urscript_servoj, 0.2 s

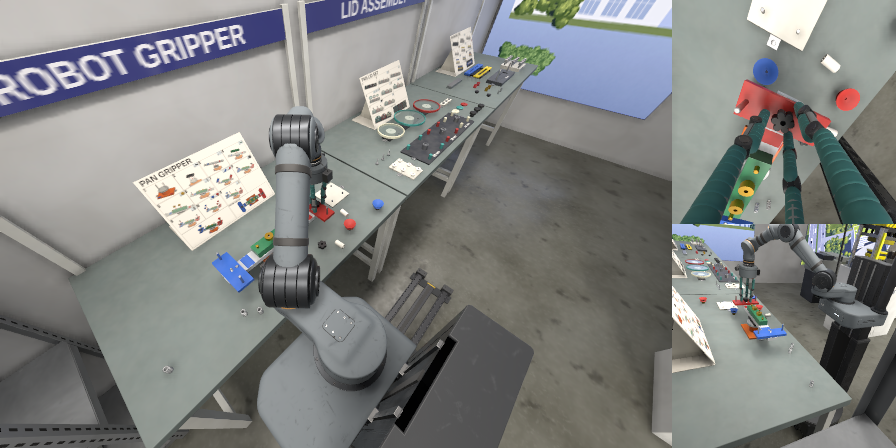R joints -4 52 44 81 -17 64 134, 508 -315 121, 0 0 -100, -33 -94 0, 45. Torso joints 813. Base. Camera -7 113 793, 44 -47 -77, -73 -69 0
servoj([-0.0658, 0.9073, 0.7703, 1.4150, -0.2991, 1.1164, 2.3320])
rq_move(165)
set_torso([0.813])
set_base([0.000, 0.000, 0.0000])

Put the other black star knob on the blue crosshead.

servoj([-0.0494, 0.8882, 0.7072, 1.4150, -0.3234, 1.1924, 2.2929])
rq_move(171)
